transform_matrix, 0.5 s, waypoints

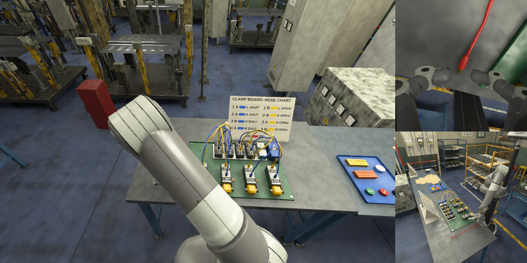R 502 175 50, -4 -8 -100, 11 -99 8, 27, tips 0 -26 158, 30 125 157, 0 24 160, -30 125 157. Base. Head -13 45. Camera 20 139 904, 69 -16 -71, -22 -97 0
matrix: 0.993 0.107 -0.045 0.502 0.103 -0.991 -0.085 0.175 -0.053 0.080 -0.995 0.050; gripper: 0.027; thumb: 0.000 -0.026 0.158; index: 0.030 0.125 0.157; middle: 0.000 0.024 0.160; ring: -0.030 0.125 0.157
base: 0.000 0.000 0.000
head: -0.225 0.789

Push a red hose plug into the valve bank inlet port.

matrix: 0.996 0.082 -0.043 0.500 0.078 -0.994 -0.074 0.171 -0.049 0.071 -0.996 0.029; gripper: 0.028; middle: 0.000 0.025 0.160; ring: -0.030 0.124 0.157
